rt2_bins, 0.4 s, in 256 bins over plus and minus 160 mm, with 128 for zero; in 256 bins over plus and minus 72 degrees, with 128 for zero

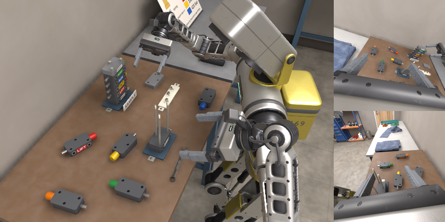R 427 -114 1163, 25 87 -42, 97 -22 13, 79. L 261 289 1264, 84 -32 -43, -31 -95 9, 110. Base. Camera 287 821 1856, 5 -72 -69, -100 -8 0

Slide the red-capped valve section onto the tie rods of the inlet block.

0 180 167 79 124 132 116 72 128 128 128 128 128 128 0 128 128 128
